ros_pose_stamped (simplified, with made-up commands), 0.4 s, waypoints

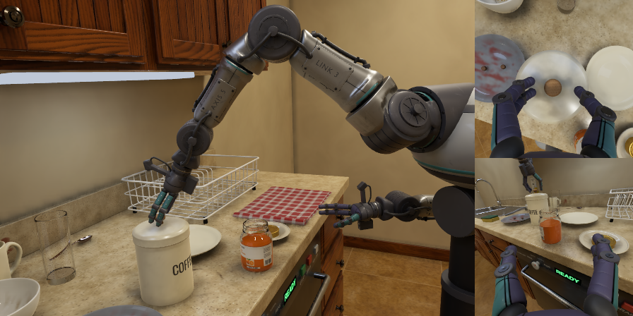R 219 182 95, 21 97 -6, 98 -22 0, 83, tips 0 -50 96, 8 49 97, -8 49 97. L 218 555 166, 22 42 -88, 88 -47 0, 45, tips 0 30 96, 8 -27 97, -8 -26 97. Camera -458 601 408, 94 -29 -21, -30 -95 -6
right_pose: {position: {x: 0.2186, y: 0.1818, z: 0.0953}, orientation: {x: -0.569, y: -0.457, z: -0.533, w: 0.429}}
right_gripper: {position: 0.0832}
right_thumb: {thumb_x: 0.0000, thumb_y: -0.0504, thumb_z: 0.0959}
right_index: {index_x: 0.0076, index_y: 0.0490, index_z: 0.0965}
right_middle: {middle_x: -0.0076, middle_y: 0.0492, middle_z: 0.0968}
left_pose: {position: {x: 0.2183, y: 0.5550, z: 0.1656}, orientation: {x: -0.831, y: -0.499, z: -0.211, w: 0.128}}
left_gripper: {position: 0.0450}
left_thumb: {thumb_x: 0.0000, thumb_y: 0.0298, thumb_z: 0.0960}
left_index: {index_x: 0.0076, index_y: -0.0270, index_z: 0.0969}
left_middle: {middle_x: -0.0076, middle_y: -0.0259, middle_z: 0.0967}

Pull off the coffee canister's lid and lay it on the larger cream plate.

right_pose: {position: {x: 0.2186, y: 0.1816, z: 0.0952}, orientation: {x: -0.569, y: -0.457, z: -0.533, w: 0.429}}
right_thumb: {thumb_x: 0.0000, thumb_y: -0.0505, thumb_z: 0.0958}
right_index: {index_x: 0.0076, index_y: 0.0495, index_z: 0.0966}
right_middle: {middle_x: -0.0076, middle_y: 0.0491, middle_z: 0.0969}
left_pose: {position: {x: 0.2185, y: 0.5551, z: 0.1634}, orientation: {x: -0.831, y: -0.498, z: -0.211, w: 0.128}}
left_gripper: {position: 0.0334}
left_thumb: {thumb_x: 0.0000, thumb_y: 0.0260, thumb_z: 0.0956}
left_index: {index_x: 0.0076, index_y: -0.0211, index_z: 0.0965}
left_middle: {middle_x: -0.0076, middle_y: -0.0202, middle_z: 0.0962}
